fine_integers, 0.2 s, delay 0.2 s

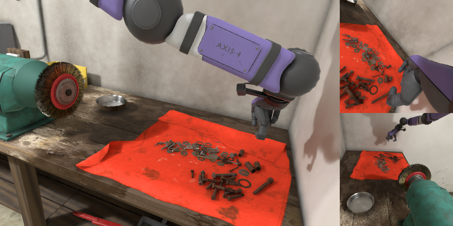R 369 480 179, 5 3 -100, -56 83 0, 24, tips 16 18 106, 16 78 105, 6 36 87, -9 31 78, -19 32 70. Base. Camera 568 -101 467, -61 68 -41, 72 69 8
36855,48043,17863,-9018,29504,223,2399,1586,1803,10616,1633,7815,10527,648,3591,8683,-851,3110,7808,-1855,3209,7048,0,0,0

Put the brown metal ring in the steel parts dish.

36839,48035,13492,-9019,29501,227,2382,1594,1780,10609,1648,7768,10531,649,3598,8699,-852,3103,7753,-1820,3225,7071,10,-24,1
